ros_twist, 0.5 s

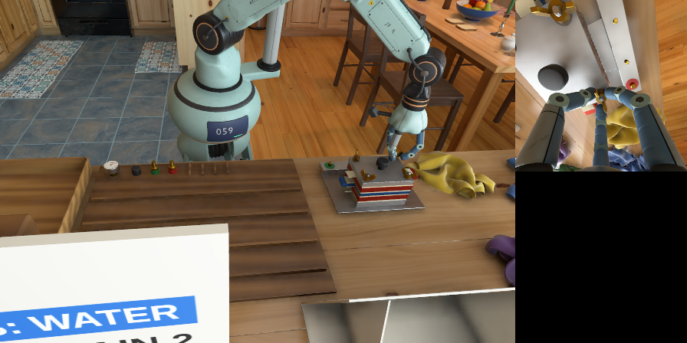R 460 351 114, 0 0 -100, -39 92 0, 19, tips 0 -15 147, 13 7 147, -19 11 146. Base. Camera 1040 -329 681, -70 32 -63, 38 92 5

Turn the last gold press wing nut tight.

twist: {linear: {x: 0.000, y: -0.001, z: -0.001}, angular: {x: 0.00, y: 0.00, z: -0.17}}
gripper: {position: 0.000}
thumb: {thumb_x: 0.000, thumb_y: 0.026, thumb_z: -0.013}
index: {index_x: -0.025, index_y: -0.016, index_z: -0.018}
middle: {middle_x: 0.025, middle_y: -0.014, middle_z: -0.011}
cmd_vel: {linear: {x: 0.000, y: 0.000}, angular: {z: 0.000}}
